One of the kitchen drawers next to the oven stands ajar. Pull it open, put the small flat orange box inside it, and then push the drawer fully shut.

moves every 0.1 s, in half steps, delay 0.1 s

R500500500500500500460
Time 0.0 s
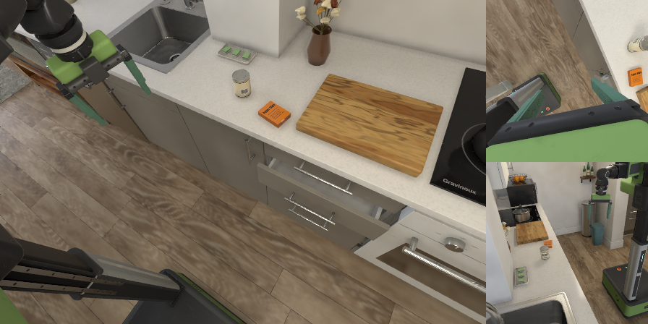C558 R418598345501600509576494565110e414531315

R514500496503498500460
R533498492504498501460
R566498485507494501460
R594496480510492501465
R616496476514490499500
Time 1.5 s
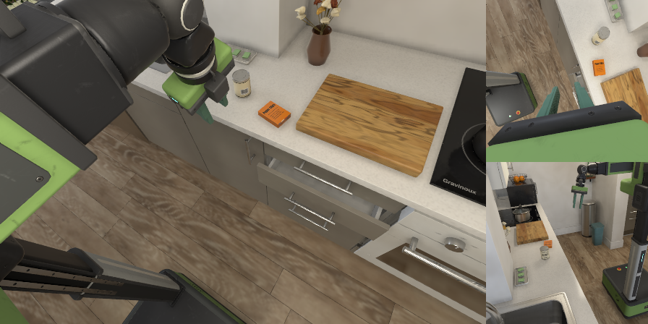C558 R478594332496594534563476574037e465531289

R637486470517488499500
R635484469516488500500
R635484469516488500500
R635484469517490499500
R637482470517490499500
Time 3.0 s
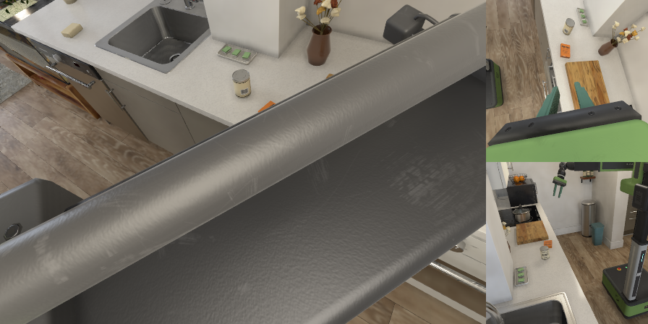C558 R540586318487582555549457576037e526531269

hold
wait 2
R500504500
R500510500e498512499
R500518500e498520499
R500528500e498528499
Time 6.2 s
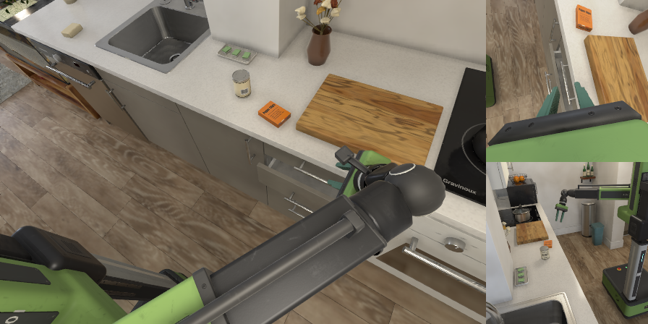C558 R540646318488583554549457576037e526589269

R500570500e500562500
R500568500e500562500
R500570500e500562500
R501570498e500562500
R501570498e502562501
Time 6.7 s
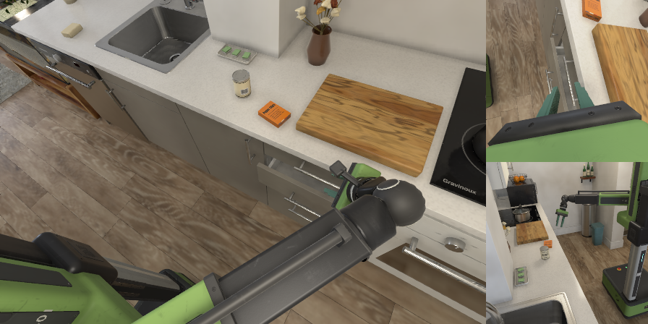C558 R540659318488583554549457576037e526604269

R501570498e500562500
R500570500e499562502
R500570500e499562502
R500570500e499562502
R500568500e500562500
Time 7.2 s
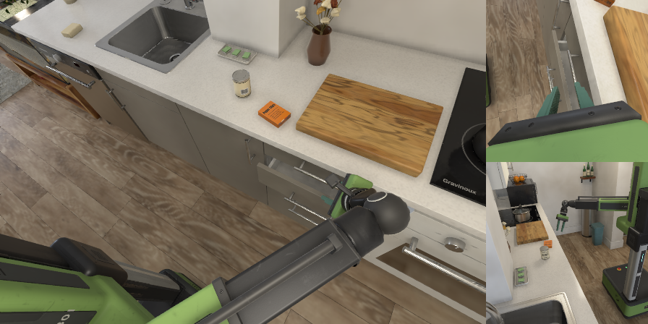C558 R540672318488583554549457576037e526616270

R500566500e501562498
R500562500e501562496
R500554500e501560493
R500546500e502550494
R501534498e501538496
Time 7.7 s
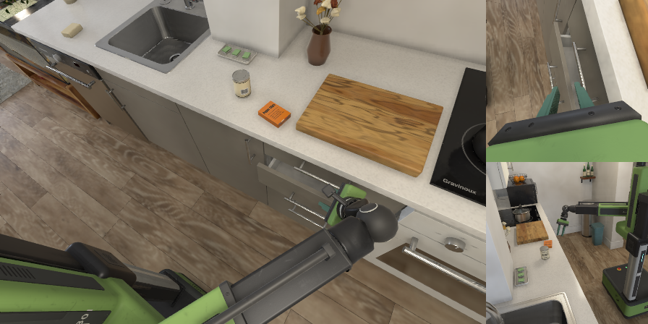C558 R540682318488582555549456576037e526626269

R500524500e501526498
R500514500
hold
hold
hold
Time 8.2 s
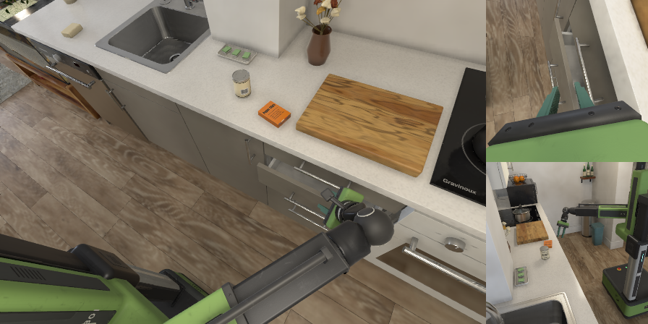C558 R540686318488582556549456576037e526631269

R506500502
R510500503
R510500503
hold
hold
hold
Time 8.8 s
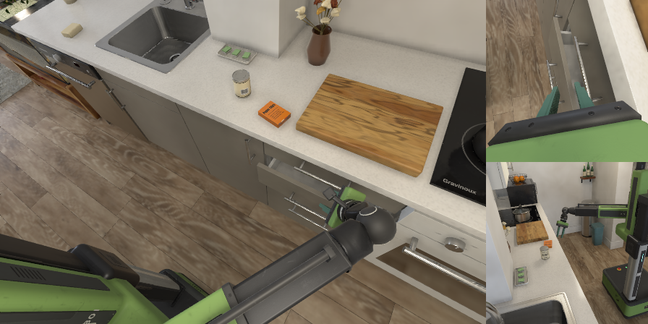C558 R542686318488582556549456576037e528631269

hold
R501506498e501508498
R501518498e501518498
R500534500e501534498
R500550500e500548503
R500564500e499556504
R500574500e499562507
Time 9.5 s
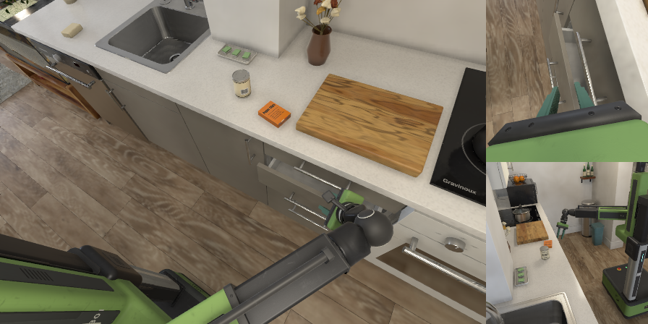C558 R542693318488582555549456576037e528638269

R500574500e499562507
R500574500e500562506
R500570500e500562503
R500570500e500562503
R500568500e500562500
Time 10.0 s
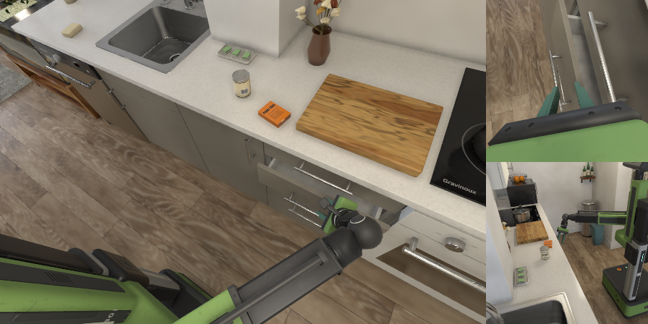C558 R542706318488583554549457576037e528650270

R500570500e502562501
R500570500e502562501
R501570498e502562501
R501568498e500562500
R501568498e501562498
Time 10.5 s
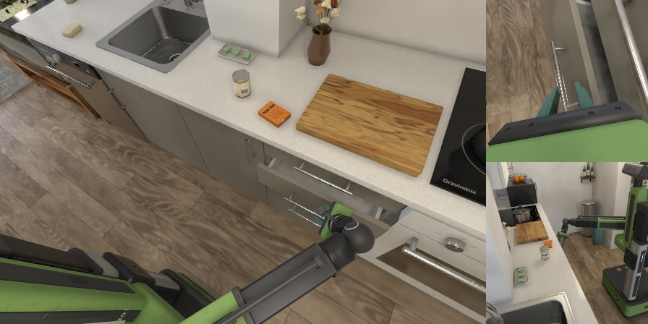C558 R542718318488583554549457576037e528663270

R500562500e501562496
R500552500e502558494
R500536500e501540496
hold
hold
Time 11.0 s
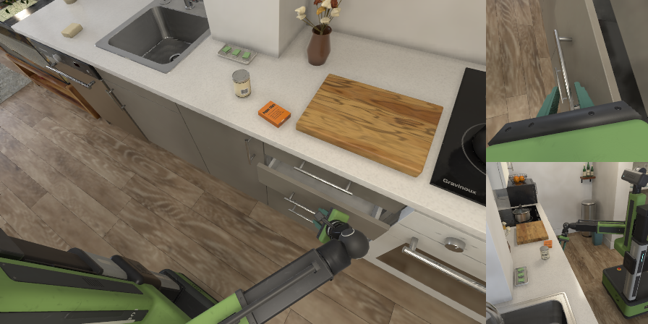C558 R542727318488582556549456575037e528672269

hold
hold
R500500500500500500463
hold
hold
hold
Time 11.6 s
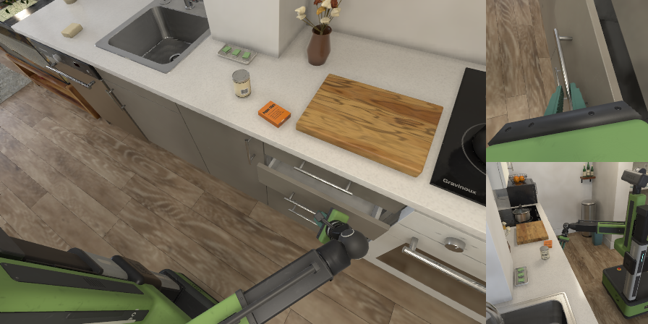C558 R542727318488582556549456575012e528673269

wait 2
R497502495
R490502484
R481502467
R468502449
R455502430
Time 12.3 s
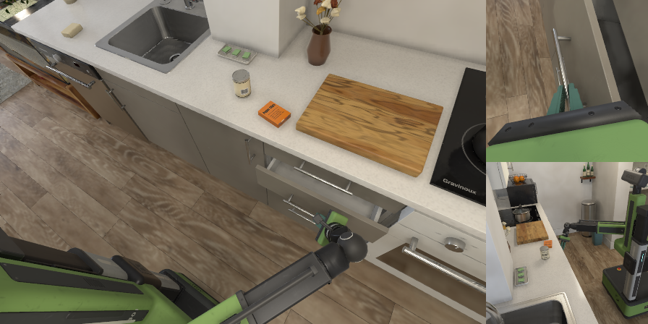C558 R540727315488582556549455575012e525673266

R442502408
R431502393
R425502382
R423502381
R426502384
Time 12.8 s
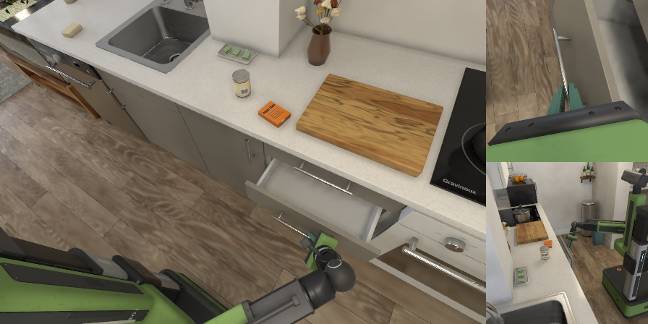C558 R527727296489582556549455575012e512673248

R433502394
R442502411
R454502428
R463502445
R474502459497500503527
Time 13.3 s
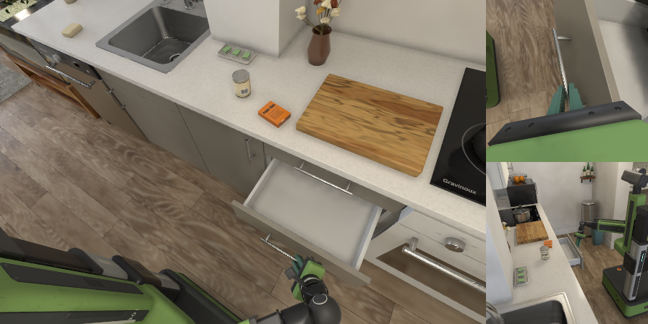C558 R516727279489582556549455575012e500673233

hold
R492502488499500502500
hold
hold
hold
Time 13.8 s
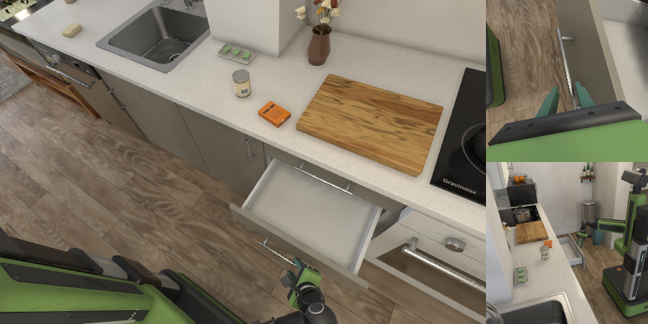C558 R514728276488582556549456575039e499673231

hold
R500496500
R500490500e500490500
R500480500e500480500
R500470500e500470500
R500458500e500460500
R500448500e501450498
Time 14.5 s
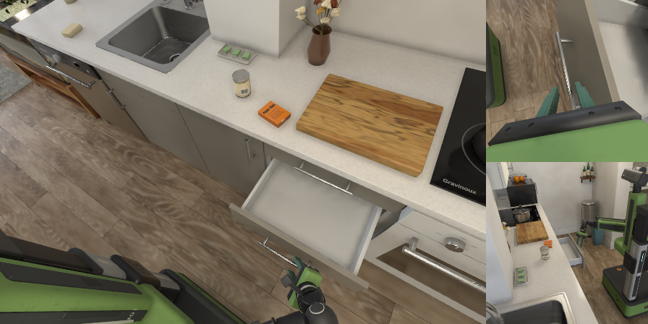C558 R514724276488582556549456575039e499669231

R500438500e501444498
R500430500e502440494
R500426500e504438493
R500426500e502438494
R500428500e501438496
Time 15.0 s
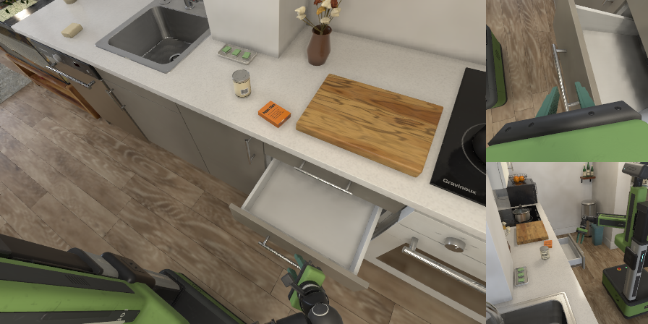C558 R514711276488581557549455575039e499657230

R500430500e501438498
R500428500e501438498
R500430500e501438498
R500430500e501438498
R500430500e501438498
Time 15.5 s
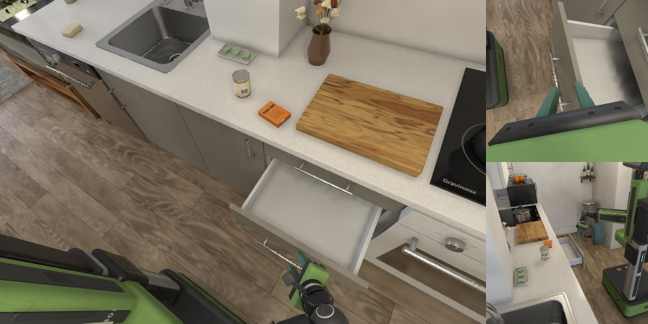C558 R514699276488581557549455575039e499644230

R500430500e501438498
R500430500e501438498
R500428500e501438498
R500428500e501438498
R500428500e501438498
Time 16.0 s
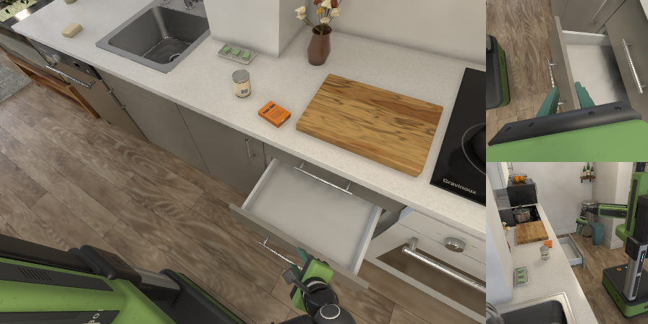C558 R514686276487581557549455574039e499632230

R502428501e501438498
R502430501e501438498
R500430500e503438500
R500432500e500438500
R500430500e501438498
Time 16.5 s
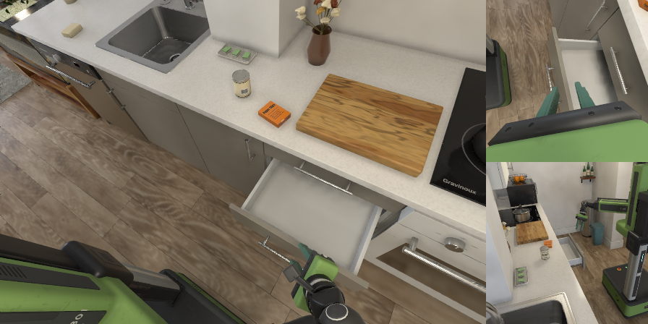C558 R514674276487581557549455574039e499619230

R500428500e501438498
R500428500e501438498
R500430500e501438498
R500430500e500438500
R500430500e501438498
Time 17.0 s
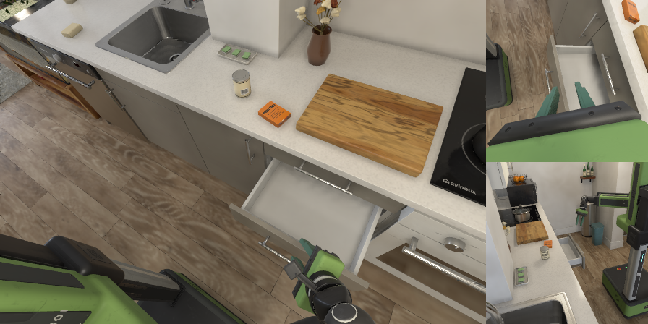C558 R514662276487581557549455574039e499609230

R500430500e501438498
R501432498e500438500
R501438498e500438503
R500446500e499442507
R500458500e500454506
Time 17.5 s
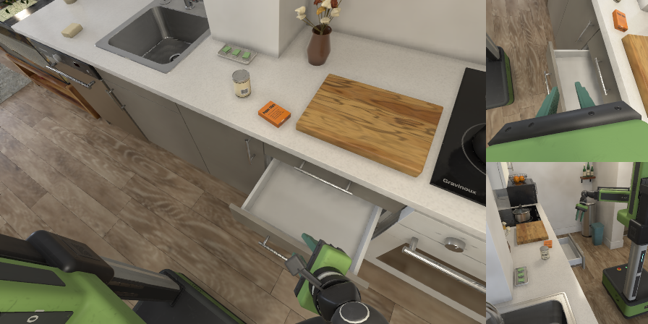C558 R514649276488582556549456575039e499595231

R500472500e500468503
R500484500e502484501
hold
hold
hold
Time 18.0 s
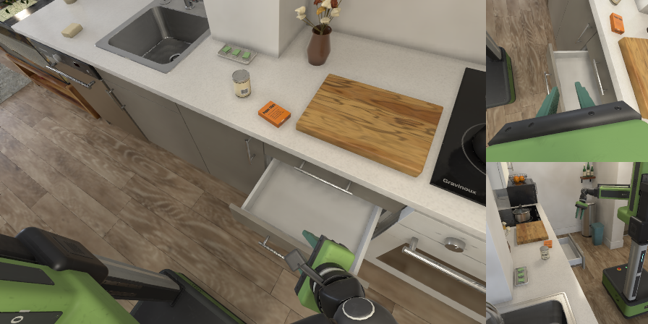C558 R514646276488582556549456575039e499591231

R501498511503494497540
R499496523504486493540
R498494543507474485540
R496492557510466482540
R494490569513460479500
R493490573514458478500
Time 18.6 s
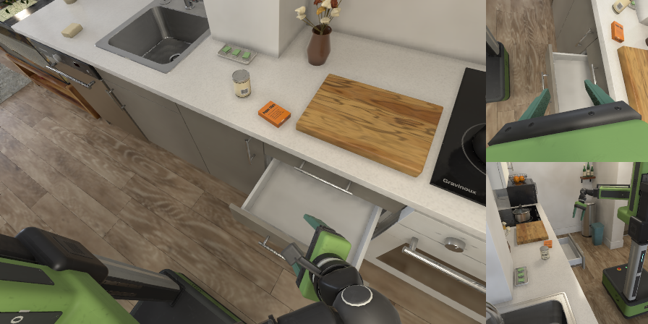C558 R514645281487581557538451579089e499591235

R493490573514456475500
R493490573514456475500
R494490574514456475500
R493490576514456478500
R493492576514456478500
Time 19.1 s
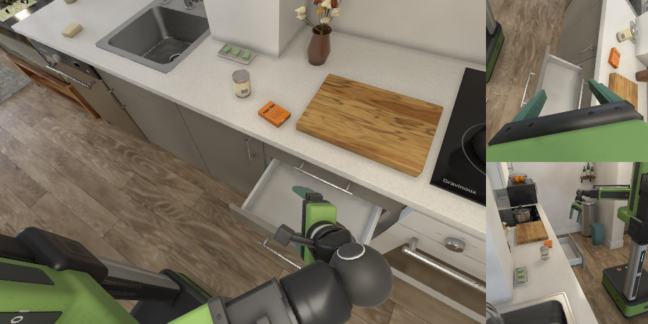C558 R513643296482579559505441580100e502591246

R491492574514456478500
R493492573514456475500
R493492573514456475500
R494494574515456476500
R494494574515456476500
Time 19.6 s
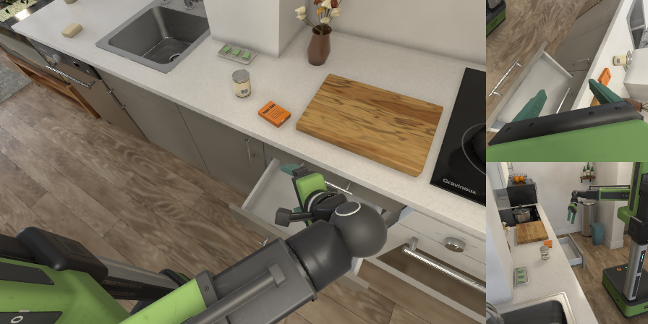C558 R511642312476577560469436570100e506591261

R493494576515456476500
R493496573514456475500
R493496573514456475500
R493498573514456475500
R493498573514456478500
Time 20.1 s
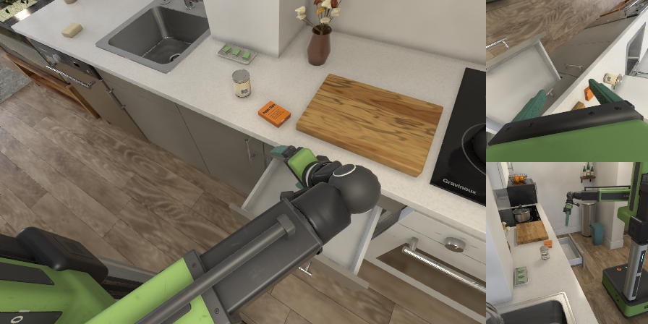C558 R510641325471576559442437552100e508591272

R493498573514456478500
R493500573514456478500
R493500573514456475500
R493502573514456475500
R493502573514456475500
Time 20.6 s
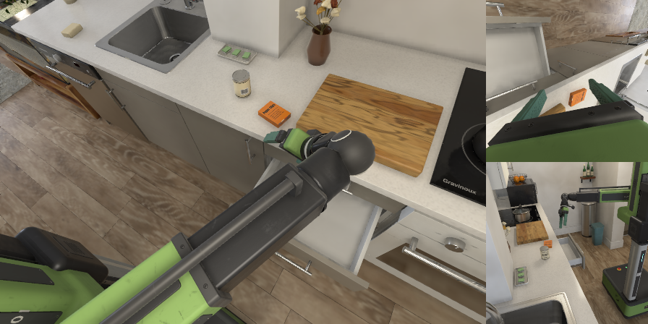C558 R509641339466575556421445526100e512591286

R494502571514456475500
R494504571515456476500
R494504571515456476500
R493504573512456476500
R493504573512456476500
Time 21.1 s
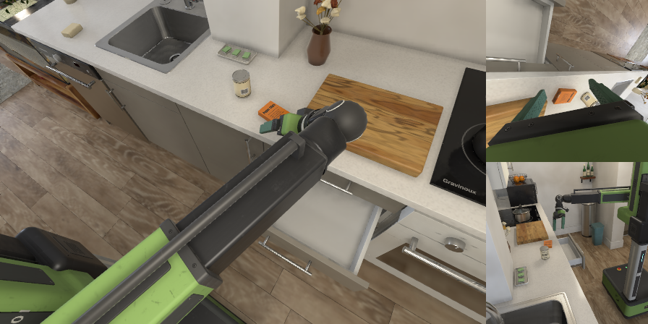C558 R507642353462576552409458495100e514591302

R495504573514456475500
R495506573514456475500
R495508573515456476500
R494508571515456476500
R494508571514456478500
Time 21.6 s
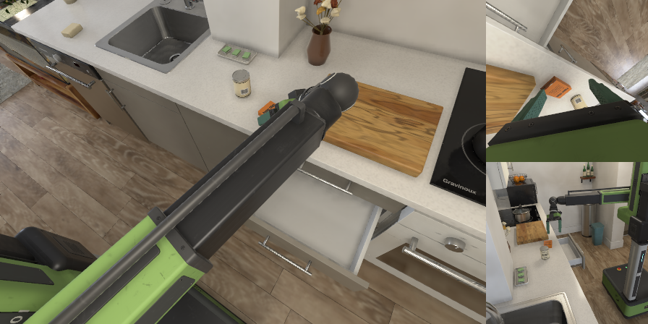C558 R506643369460579547411477462100e516591321

R494508571512458476500
R494508569512460476500
R496508560511464478500
R497506550510470482500
R497506537508476488500
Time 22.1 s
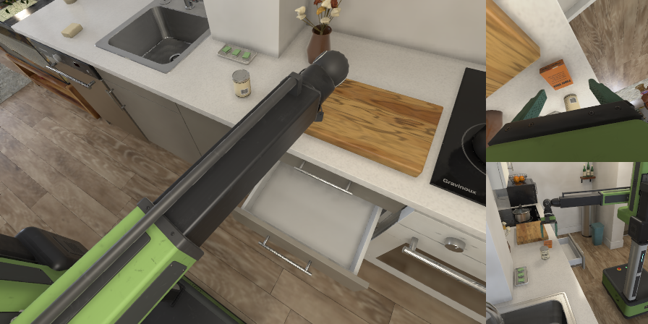C558 R505645381459581542421493439100e516590334

R501504527505484491500
R500502516504490495500
hold
R500498503501498498500
hold
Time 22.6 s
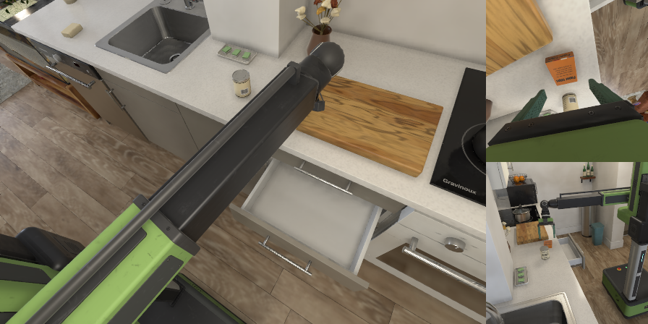C558 R505646386459582541429500430100e516591340

hold
R500500500
hold
R500510500e499508502
R500526500e499526502
R500546500e497542503
R500562500e497556503
R500564500e497560503
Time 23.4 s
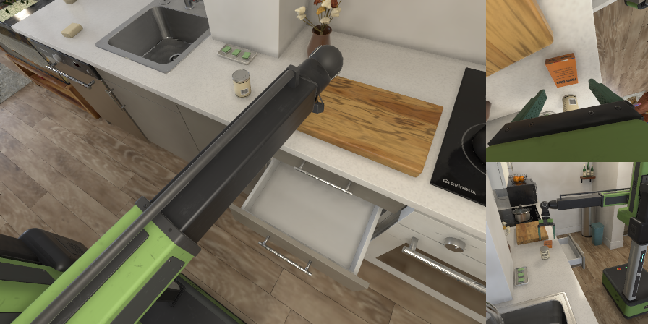C558 R505650387460582541429500430100e516596340

R500558500e500558500
R500540500e501542498
Re501522498
hold
hold
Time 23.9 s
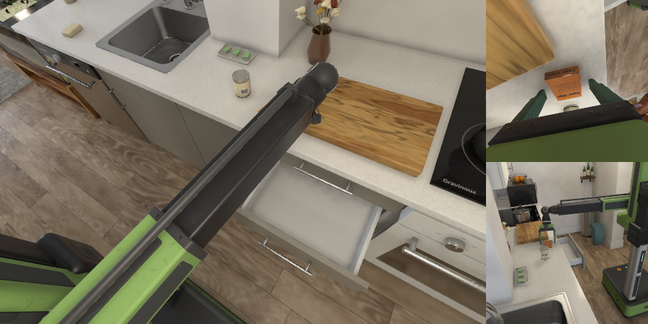C558 R505659387460582541429500430100e516604340

hold
R500500500500500500460
R500500500500500500460
R500500500500500500460
R500500500500500500460
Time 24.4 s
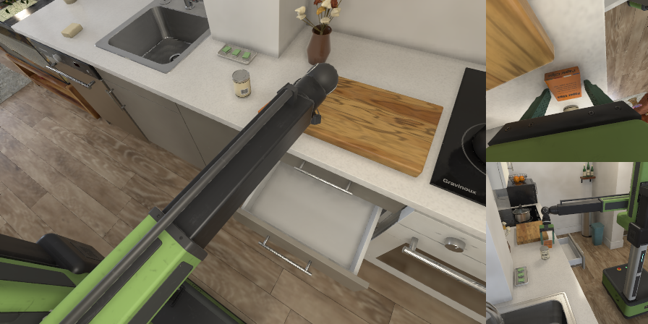C558 R505659387460582541429500430065e516604340

R501500498500500500490
R501498498500500500490
R501498498500500500490
R500498500500500500490
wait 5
R500486500e499486502
R501468498e500468500
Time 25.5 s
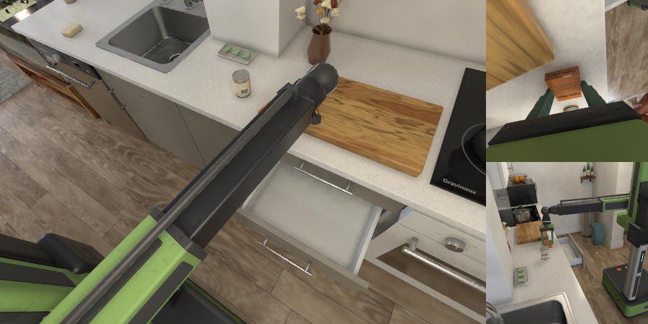C558 R505658387460582541429500430063e516604340

R501450498e500452500
R501440498e500442500
R500444500e500444500
R500458500e500458500
hold
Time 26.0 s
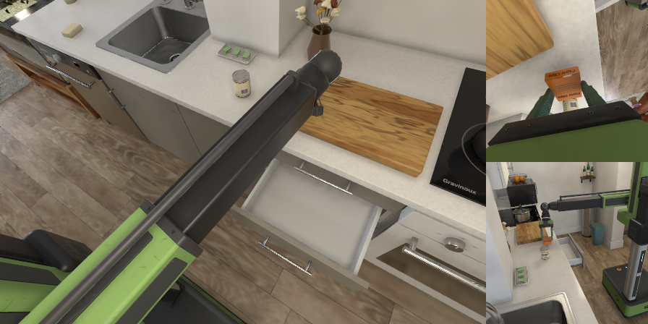C558 R505649387460582541429500430063e516594340

hold
hold
hold
R500500476500498500500
R498500451500496500500
R496500412500492500500
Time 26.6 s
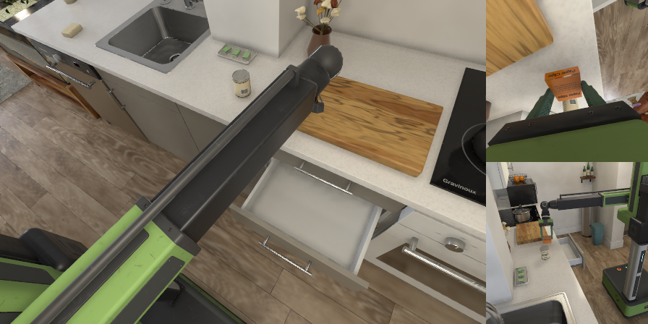C558 R505648386460582541429500429063e516593340

R494498384500490500500
R494500363500486500500
R495500353499486502500
R493500349499486502500
R493500349499486502500
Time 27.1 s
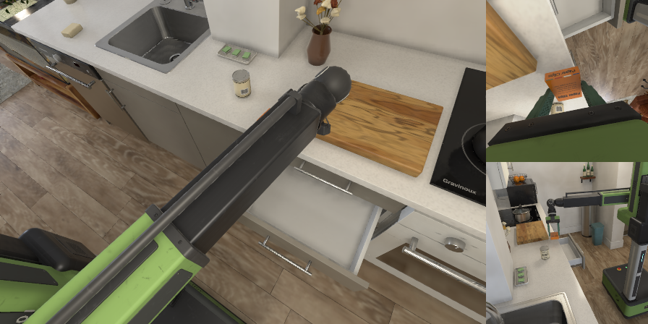C558 R504647365457582538434501425063e515593321

R494500360499486502500
R495500374497486500500
R495500398
R498500419498492499500
R499500449500494500500
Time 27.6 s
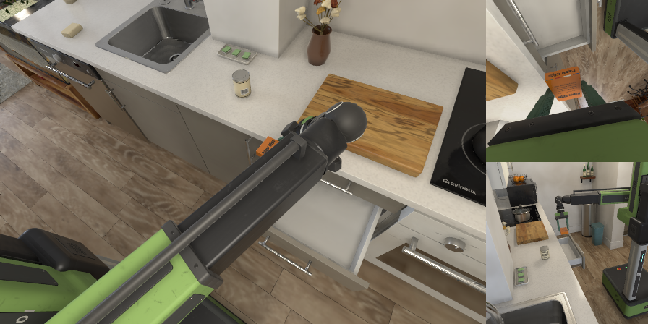C558 R503647339454582534440500420063e515593299

R499500473
hold
hold
hold
hold
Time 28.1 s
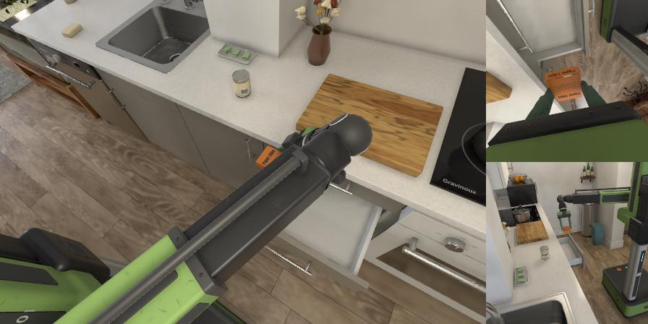C558 R502648332453582533443500418063e514593294

R500504500
R500510500
R500520500e500520500
R500530500e500530500
R500540500e500540500
R500550500e499548502
R500560500e496556502
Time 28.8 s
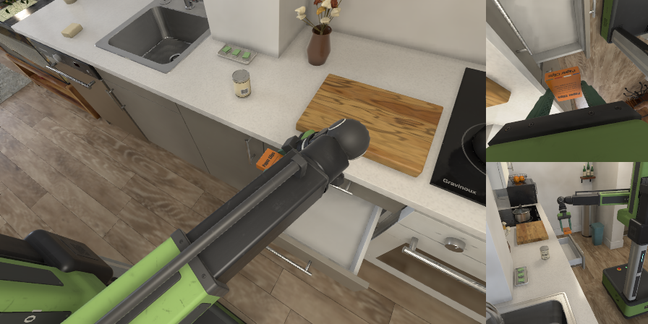C558 R502652332453582533442500418063e514599294

R500570500e495560503
R501576498e493562505
R501574498e495562503
R501574498e496562502
R501570498e499562502
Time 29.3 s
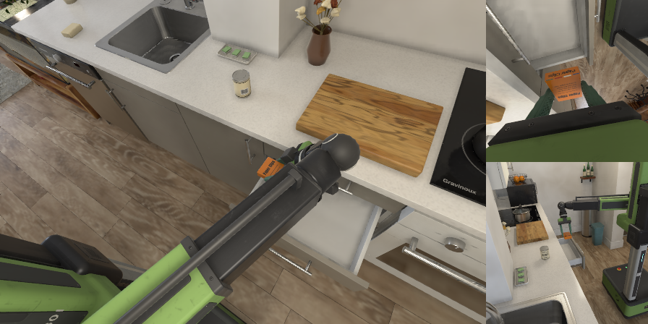C558 R502664332454583532442500418063e514608295

R500568500e500562500
R500570500e499562502
R500570500e499562502
R500572500e497562500
R500570500e497562500
